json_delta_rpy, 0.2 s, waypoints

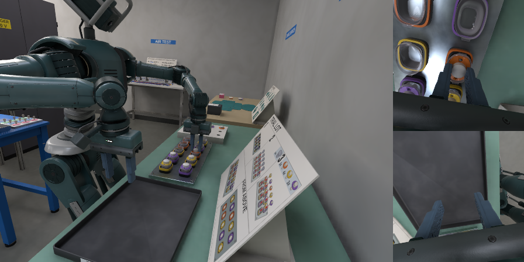R 281 -395 131, 2 11 -99, -98 21 0, 50. L 462 -12 58, 0 0 -100, 97 -22 0, 22. Base. Camera 467 -857 414, -1 95 -31, 100 3 7

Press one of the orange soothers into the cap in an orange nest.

{"right": {"position": {"x": 1.4, "y": -0.2, "z": -0.6}, "rotation": {"roll": 0.0, "pitch": 0.1, "yaw": 0.0}}, "left": {"position": {"x": -0.7, "y": 0.7, "z": -10.0}, "rotation": {"roll": 0.0, "pitch": 0.2, "yaw": -0.1}, "grip": 0.11}, "base": {"forward": 0.2, "left": -0.1, "turn_left": 0.0}}
